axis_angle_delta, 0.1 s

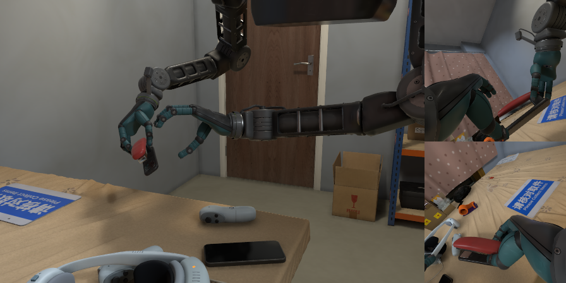R 324 -322 166, 31 75 -58, 70 -59 -40, 24, tips 16 28 124, 20 69 125, 4 64 125, -13 63 121. L 332 -207 201, 64 -54 -54, -42 35 -84, 80, tips 15 0 124, 21 -94 125, 4 -94 125, -12 -95 122. Base. Camera 946 387 404, -77 -59 -24, -61 80 -2

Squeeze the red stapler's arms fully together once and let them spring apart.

right position: 0.0 0.0 0.0; rotation: 0.71 -0.48 0.51 0.3; gripper: 0.9; thumb: 0.1 3.3 -1.3; index: 0.0 -2.0 -0.6; middle: 0.0 -0.9 -0.3; ring: 0.0 -0.3 -0.1
left position: 0.0 0.0 0.0; gripper: 8.0; thumb: 0.0 0.0 0.0; index: 0.0 0.0 0.1; middle: 0.0 0.0 0.0; ring: 0.0 0.0 0.0
base: 0.0 0.0 0.0
